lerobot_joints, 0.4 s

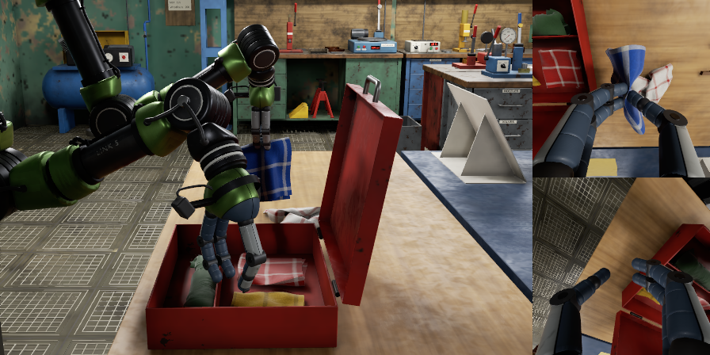R joints 9 -1 118 -25 -85 -144, 481 -333 182, 1 0 -100, -64 77 0, 30, tips 0 -24 145, 12 23 147, -12 23 146. L joints -1 13 110 -44 -111 -116, 520 281 232, 0 0 -100, 10 99 0, 0, tips 0 16 144, 12 0 144, -12 1 145. Torso joints 766. Base. Camera 525 -1137 545, 0 96 -27, 100 0 0
{"right_j1.pos": 9.0, "right_j2.pos": -0.5, "right_j3.pos": 117.9, "right_j4.pos": -24.9, "right_j5.pos": -85.1, "right_j6.pos": -144.1, "right_grip.pos": 24, "right_thumb_x.pos": 0.0, "right_thumb_y.pos": -24.2, "right_thumb_z.pos": 145.4, "right_index_x.pos": 11.5, "right_index_y.pos": 22.9, "right_index_z.pos": 146.6, "right_middle_x.pos": -11.5, "right_middle_y.pos": 22.7, "right_middle_z.pos": 146.3, "left_j1.pos": -1.0, "left_j2.pos": 13.1, "left_j3.pos": 109.9, "left_j4.pos": -43.5, "left_j5.pos": -111.5, "left_j6.pos": -115.7, "left_grip.pos": 0, "left_thumb_x.pos": 0.0, "left_thumb_y.pos": 15.6, "left_thumb_z.pos": 143.8, "left_index_x.pos": 11.5, "left_index_y.pos": 0.3, "left_index_z.pos": 144.2, "left_middle_x.pos": -11.5, "left_middle_y.pos": 0.6, "left_middle_z.pos": 145.5, "t1.pos": 765.9, "forward.pos": 0.0, "left.pos": 0.0, "turn_left.pos": 0.0}

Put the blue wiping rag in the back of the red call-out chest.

{"right_j1.pos": 8.8, "right_j2.pos": -0.5, "right_j3.pos": 118.0, "right_j4.pos": -25.1, "right_j5.pos": -85.2, "right_j6.pos": -144.0, "right_grip.pos": 24, "right_thumb_x.pos": 0.0, "right_thumb_y.pos": -24.9, "right_thumb_z.pos": 145.6, "right_index_x.pos": 11.5, "right_index_y.pos": 22.9, "right_index_z.pos": 146.6, "right_middle_x.pos": -11.5, "right_middle_y.pos": 23.6, "right_middle_z.pos": 146.4, "left_j1.pos": -0.8, "left_j2.pos": 13.1, "left_j3.pos": 109.9, "left_j4.pos": -43.3, "left_j5.pos": -111.4, "left_j6.pos": -115.8, "left_grip.pos": 0, "left_thumb_x.pos": 0.0, "left_thumb_y.pos": 3.8, "left_thumb_z.pos": 139.3, "left_index_x.pos": 11.5, "left_index_y.pos": 7.2, "left_index_z.pos": 140.9, "left_middle_x.pos": -11.5, "left_middle_y.pos": 10.4, "left_middle_z.pos": 140.6, "t1.pos": 765.9, "forward.pos": 0.0, "left.pos": -29.9, "turn_left.pos": 0.0}
